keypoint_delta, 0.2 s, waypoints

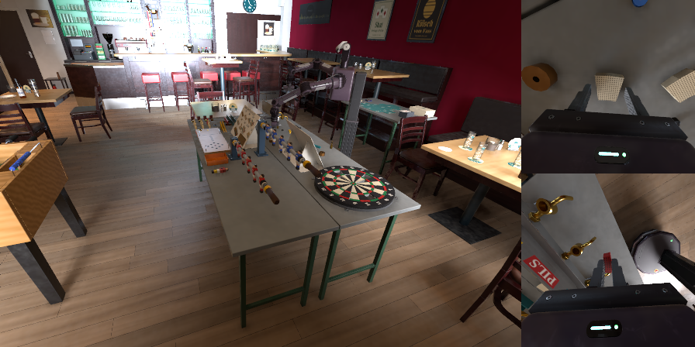R 318 601 2766, 0 100 0, 100 0 -5, 13. L 142 816 2206, 1 100 0, 8 0 100, 62. Base. Camera 852, 1 50 87, 100 -2 0

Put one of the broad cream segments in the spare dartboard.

R500500499512500500487499501 L500509500501500501500500501 B500500500
